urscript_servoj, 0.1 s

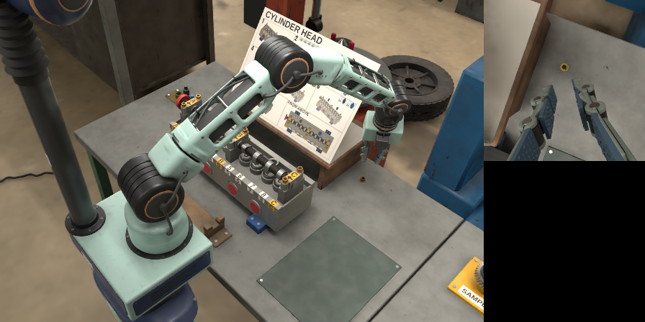R joints 10 53 -9 73 27 48 112, 682 -106 149, 21 17 -96, 61 -79 -1, 26. Torso joints 426. Base. Camera -250 -600 1120, 46 53 -71, 75 -66 0
servoj([0.1661, 0.9235, -0.1515, 1.2695, 0.4665, 0.8368, 1.9465])
rq_move(208)
set_torso([0.426])
set_base([0.000, 0.000, 0.0000])

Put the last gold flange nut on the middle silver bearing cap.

servoj([0.1563, 1.0249, -0.1372, 1.2273, 0.4870, 0.7690, 1.9397])
